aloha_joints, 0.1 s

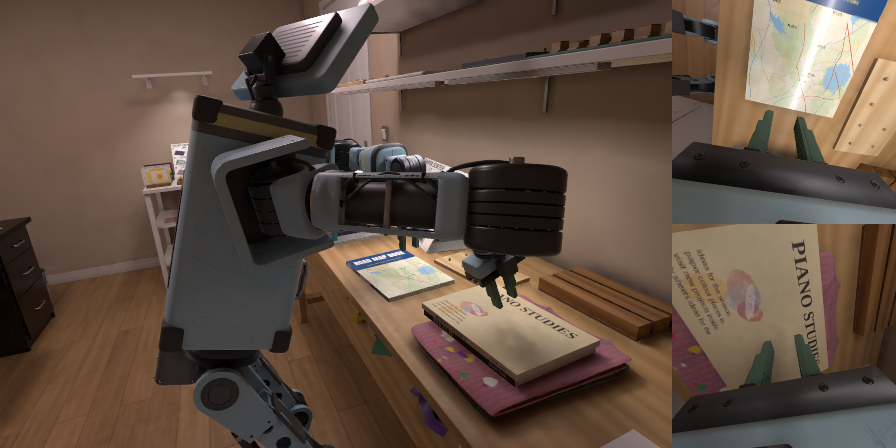R joints 117 60 -115 122 65 -65 -23, 466 -282 122, 35 0 -94, 94 4 35, 30. L joints 102 18 -90 103 84 -90 -3, 422 26 142, 1 1 -100, 100 5 1, 30. Torso joints 471. Base. Camera -76 -836 535, 30 90 -31, 94 -34 -7
[1.778, 0.321, -1.569, 1.800, 1.459, -1.567, -0.046, 0.28, 2.047, 1.043, -2.008, 2.133, 1.129, -1.133, -0.396, 0.27, 0.471, 0.000, 0.000, 0.000]

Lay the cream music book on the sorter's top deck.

[1.778, 0.324, -1.569, 1.804, 1.459, -1.566, -0.045, 0.28, 2.048, 1.041, -2.008, 2.135, 1.128, -1.136, -0.392, 0.27, 0.471, 0.005, -0.016, -0.014]
